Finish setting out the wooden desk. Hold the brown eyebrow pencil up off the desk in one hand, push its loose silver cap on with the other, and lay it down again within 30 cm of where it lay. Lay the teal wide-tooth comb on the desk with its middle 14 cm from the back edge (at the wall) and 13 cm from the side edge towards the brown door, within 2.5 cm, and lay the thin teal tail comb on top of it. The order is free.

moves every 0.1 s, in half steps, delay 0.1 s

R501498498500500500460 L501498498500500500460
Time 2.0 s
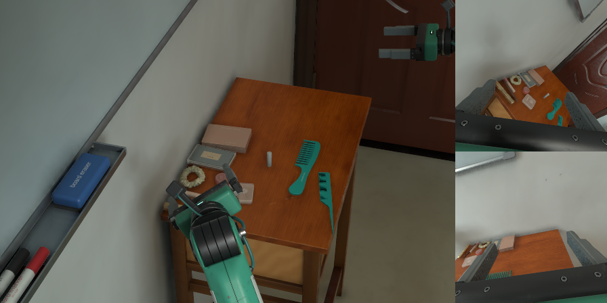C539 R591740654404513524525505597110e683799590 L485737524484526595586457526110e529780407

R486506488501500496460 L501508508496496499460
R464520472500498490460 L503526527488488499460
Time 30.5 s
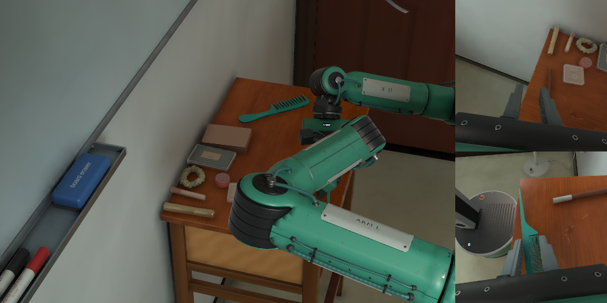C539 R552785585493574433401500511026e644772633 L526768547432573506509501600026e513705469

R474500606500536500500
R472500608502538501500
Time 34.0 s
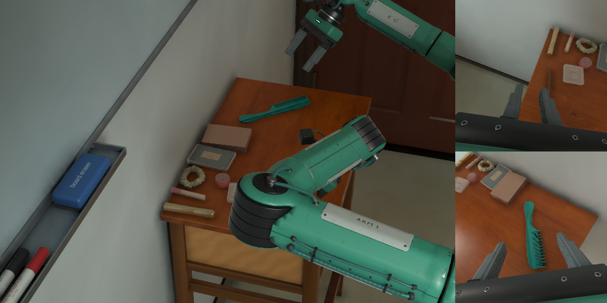C539 R541765673440574469453500589081e649752642 L526768548432573506509501600026e513705469

hold
hold
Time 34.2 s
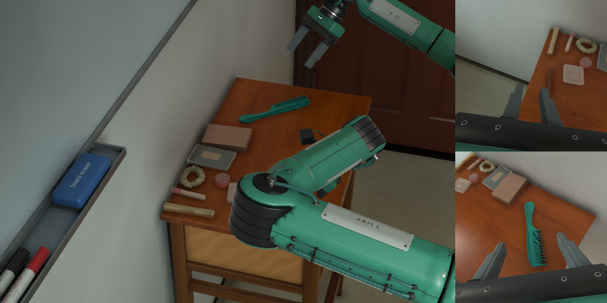C539 R542763674440574469453500588081e649751643 L526768548432573506509501600026e513705469

R502496497
hold
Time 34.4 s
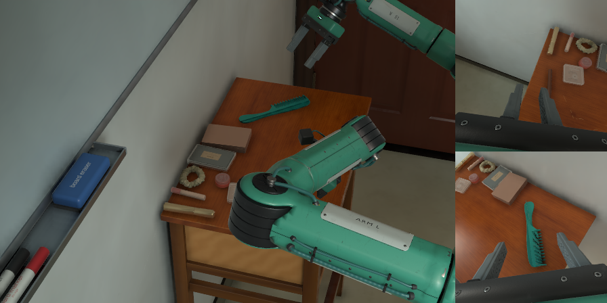C539 R542764674440574469453500588081e649751643 L526769548432573506509501600026e513705469

hold
hold
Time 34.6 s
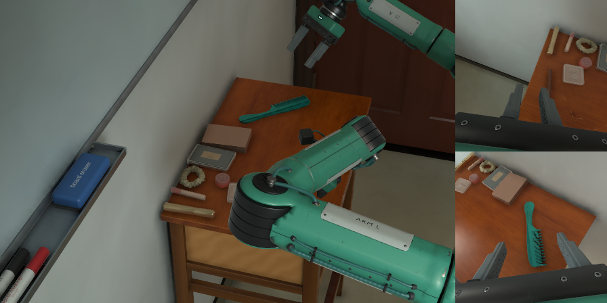C539 R542763674440574469453500588081e649751643 L526768548432573506509501600026e513705469

hold
hold
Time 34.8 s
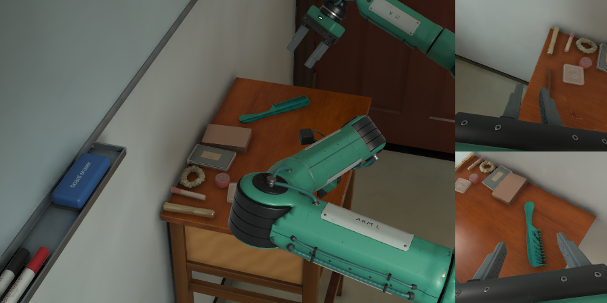C539 R542763674440574469453500588081e649751643 L526768548432573506509501600026e513705469

done
